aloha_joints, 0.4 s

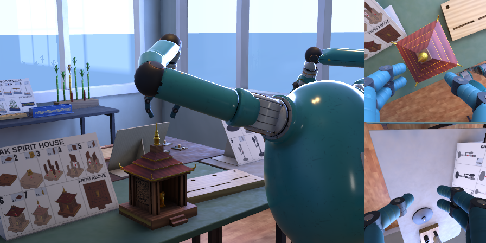R joints 71 111 -41 125 -84 84 -142, 394 -413 325, 34 -16 -93, 94 4 34, 35, tips 0 -26 146, 12 26 146, -12 25 146. L joints 105 88 -64 112 -74 99 -68, 425 298 369, 18 3 -98, -47 -88 -11, 58, tips 0 38 146, 12 -37 147, -12 -37 147. Torso joints 472. Camera -867 1232 638, 77 -61 -18, -62 -78 -1
[1.839, 1.530, -1.124, 1.957, -1.293, 1.720, -1.179, 0.46, 0.000, 0.038, 0.146, 0.012, -0.037, 0.147, -0.012, -0.037, 0.147, 1.231, 1.932, -0.723, 2.176, -1.465, 1.464, -2.472, 0.27, 0.000, -0.026, 0.146, 0.012, 0.026, 0.146, -0.012, 0.025, 0.146, 0.472]

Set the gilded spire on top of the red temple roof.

[1.849, 1.734, -1.025, 2.337, -1.259, 1.635, -0.988, 0.47, 0.000, 0.039, 0.146, 0.012, -0.038, 0.147, -0.012, -0.038, 0.147, 1.231, 1.930, -0.723, 2.175, -1.466, 1.466, -2.472, 0.28, 0.000, -0.027, 0.146, 0.012, 0.027, 0.146, -0.012, 0.025, 0.146, 0.472]
